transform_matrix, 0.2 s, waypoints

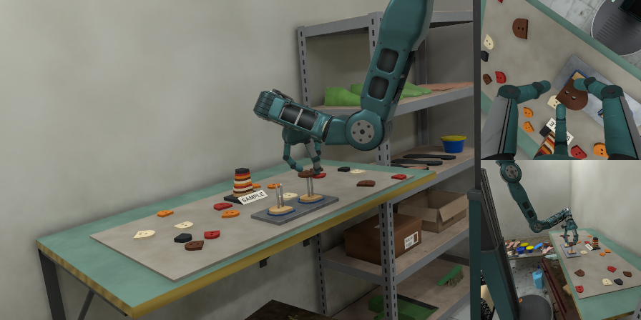R 445 -46 119, 3 -37 -93, -5 93 -37, 47, tips 0 -28 151, 29 17 153, -30 17 152. Base. Camera -428 905 409, 77 -61 -20, -64 -76 -11
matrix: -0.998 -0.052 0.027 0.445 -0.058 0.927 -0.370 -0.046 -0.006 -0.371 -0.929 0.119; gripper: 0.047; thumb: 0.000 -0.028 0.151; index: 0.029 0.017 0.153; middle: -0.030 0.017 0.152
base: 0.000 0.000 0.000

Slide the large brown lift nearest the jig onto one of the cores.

matrix: -0.997 -0.075 0.033 0.445 -0.082 0.923 -0.375 -0.046 -0.002 -0.376 -0.927 0.087; gripper: 0.032; index: 0.022 0.012 0.150; middle: -0.022 0.013 0.150
base: 0.000 0.000 -0.001
